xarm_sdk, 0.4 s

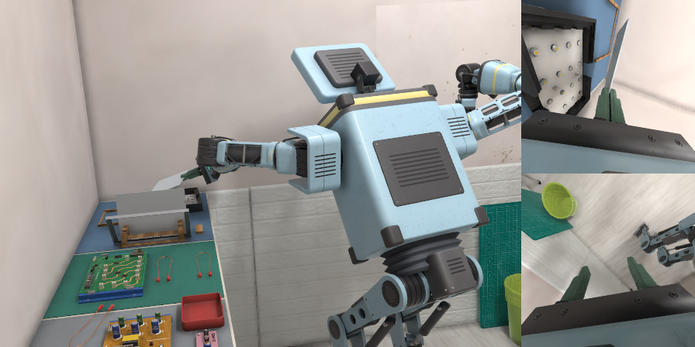R 198 -471 1028, -1 0 -100, -74 68 0, 67. L 665 485 899, 41 86 -32, 11 30 95, 1. Base. Camera -1377 1008 1411, 90 -37 -24, -39 -92 -6
right.set_servo_cartesian([197.5, -470.6, 1027.6, 179.9, -0.3, -132.6])
right.set_gripper_position(519)
left.set_servo_cartesian([664.7, 485.1, 898.7, 108.7, 1.6, 155.1])
left.set_gripper_position(6)
base.move(0.0, 0.0, 0.0)

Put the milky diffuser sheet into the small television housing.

right.set_servo_cartesian([197.4, -471.0, 1027.1, 179.8, -0.3, -132.6])
left.set_servo_cartesian([676.4, 435.4, 859.9, 101.9, -0.1, 166.5])
left.set_gripper_position(0)
base.move(0.0, 0.1, 0.0)
